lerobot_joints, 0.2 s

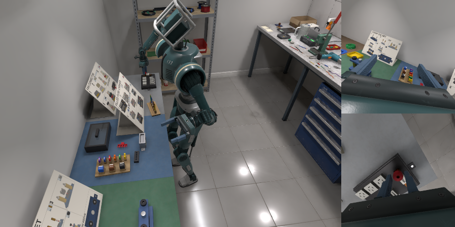R joints 40 115 -87 109 -83 44 28, 181 -571 74, -1 -1 -100, -59 -81 1, 34. L joints -23 5 78 140 -93 63 -31, 272 482 311, 99 11 -7, 11 -99 5, 110. Torso joints 485. Base. Camera 451 1157 1029, -21 -73 -65, -95 31 -4
{"right_j1.pos": 40.2, "right_j2.pos": 115.0, "right_j3.pos": -86.5, "right_j4.pos": 108.9, "right_j5.pos": -82.7, "right_j6.pos": 44.1, "right_j7.pos": 27.5, "right_grip.pos": 31, "left_j1.pos": -23.2, "left_j2.pos": 5.3, "left_j3.pos": 77.9, "left_j4.pos": 140.1, "left_j5.pos": -93.5, "left_j6.pos": 63.0, "left_j7.pos": -31.3, "left_grip.pos": 100, "t1.pos": 484.8, "forward.pos": 0.0, "left.pos": 0.0, "turn_left.pos": 0.0}

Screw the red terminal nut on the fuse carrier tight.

{"right_j1.pos": 42.3, "right_j2.pos": 114.7, "right_j3.pos": -87.6, "right_j4.pos": 108.4, "right_j5.pos": -82.7, "right_j6.pos": 45.6, "right_j7.pos": -0.5, "right_grip.pos": 31, "left_j1.pos": -23.2, "left_j2.pos": 5.4, "left_j3.pos": 77.9, "left_j4.pos": 140.2, "left_j5.pos": -93.5, "left_j6.pos": 63.0, "left_j7.pos": -31.2, "left_grip.pos": 100, "t1.pos": 484.5, "forward.pos": -0.1, "left.pos": 0.1, "turn_left.pos": 0.0}
